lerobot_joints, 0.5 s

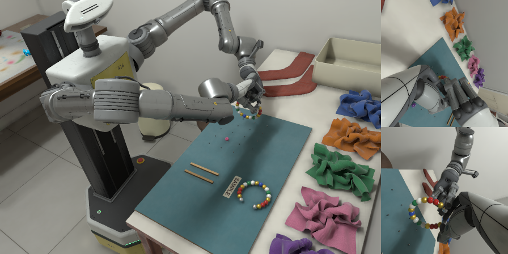R joints 111 40 -114 96 -35 -7 114, 649 132 119, 58 25 -78, -3 96 29, 2, tips 18 38 123, 18 64 124, 7 47 80, -11 43 71. L joints 92 83 -94 125 117 -17 115, 604 138 138, 1 -100 -7, -58 -6 81, 1, tips 17 -39 134, 17 -63 135, 7 -49 68, -11 -47 60. Torso joints 512. Camera 888 -717 786, -41 64 -65, 89 45 -11
{"right_j1.pos": 110.9, "right_j2.pos": 39.9, "right_j3.pos": -113.8, "right_j4.pos": 96.5, "right_j5.pos": -35.4, "right_j6.pos": -6.7, "right_j7.pos": 114.0, "right_grip.pos": 1, "right_thumb_x.pos": 17.5, "right_thumb_y.pos": 37.7, "right_thumb_z.pos": 122.6, "right_index_x.pos": 18.4, "right_index_y.pos": 64.4, "right_index_z.pos": 124.4, "right_middle_x.pos": 7.0, "right_middle_y.pos": 46.5, "right_middle_z.pos": 79.8, "right_ring_x.pos": -10.5, "right_ring_y.pos": 43.2, "right_ring_z.pos": 71.4, "left_j1.pos": 91.9, "left_j2.pos": 82.5, "left_j3.pos": -93.7, "left_j4.pos": 125.3, "left_j5.pos": 116.9, "left_j6.pos": -17.0, "left_j7.pos": 114.8, "left_grip.pos": 1, "left_thumb_x.pos": 16.7, "left_thumb_y.pos": -38.9, "left_thumb_z.pos": 133.8, "left_index_x.pos": 16.9, "left_index_y.pos": -63.3, "left_index_z.pos": 135.4, "left_middle_x.pos": 7.1, "left_middle_y.pos": -49.1, "left_middle_z.pos": 67.5, "left_ring_x.pos": -11.1, "left_ring_y.pos": -46.9, "left_ring_z.pos": 60.4, "t1.pos": 511.9}

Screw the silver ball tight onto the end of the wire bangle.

{"right_j1.pos": 117.2, "right_j2.pos": 33.8, "right_j3.pos": -124.8, "right_j4.pos": 110.7, "right_j5.pos": -8.3, "right_j6.pos": -46.9, "right_j7.pos": 129.5, "right_grip.pos": 1, "right_thumb_x.pos": 17.5, "right_thumb_y.pos": 44.1, "right_thumb_z.pos": 119.5, "right_index_x.pos": 19.4, "right_index_y.pos": 55.5, "right_index_z.pos": 120.3, "right_middle_x.pos": 7.1, "right_middle_y.pos": 47.0, "right_middle_z.pos": 74.1, "right_ring_x.pos": -10.5, "right_ring_y.pos": 43.2, "right_ring_z.pos": 66.2, "left_j1.pos": 91.9, "left_j2.pos": 82.5, "left_j3.pos": -93.7, "left_j4.pos": 125.3, "left_j5.pos": 116.8, "left_j6.pos": -17.0, "left_j7.pos": 114.8, "left_grip.pos": 0, "left_thumb_x.pos": 24.7, "left_thumb_y.pos": -53.8, "left_thumb_z.pos": 128.8, "left_index_x.pos": 19.8, "left_index_y.pos": -47.0, "left_index_z.pos": 129.4, "left_middle_x.pos": 7.0, "left_middle_y.pos": -49.2, "left_middle_z.pos": 67.5, "left_ring_x.pos": -11.1, "left_ring_y.pos": -47.0, "left_ring_z.pos": 60.4, "t1.pos": 512.1}
